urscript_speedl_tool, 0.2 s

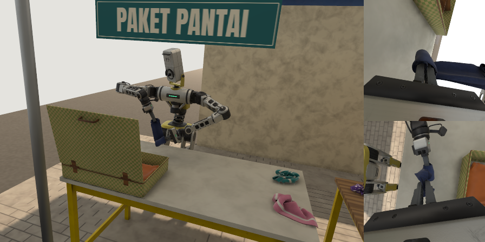R -171 531 1806, 46 89 1, 2 0 -100, 7. L -100 685 1790, -89 46 -1, -45 -88 16, 4. Base. Camera 808, 2 28 96, 100 -6 0

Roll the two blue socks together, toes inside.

speedl(in_tool([-0.002, -0.006, 0.027, 0.00, 0.00, 0.00]), a=5) # right
rq_move(240) # right
speedl(in_tool([0.000, -0.002, 0.000, -0.02, 0.01, 1.05]), a=5) # left
rq_move(255) # left
set_base([0.000, 0.000, 0.00])
